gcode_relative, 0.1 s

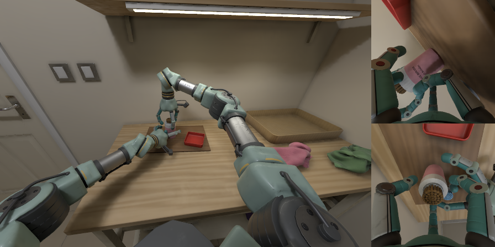R 605 -363 99, 4 -1 -100, -26 97 -2, 71, tips 0 -44 147, 38 22 146, -38 22 147. L 590 -341 34, 44 -79 -42, -21 37 -91, 92, tips 0 -27 98, 58 -34 147, -58 -34 147. Base. Head -39 31. Camera 96 -60 455, 66 -54 -52, -63 -77 0

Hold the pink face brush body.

T1 G91 G1 X0.0 Y0.0 Z0.0 A0.0 B0.0 C0.0 S72.1
T2 G91 G1 X0.3 Y-1.3 Z-0.5 A0.0 B0.0 C0.0 S91.7
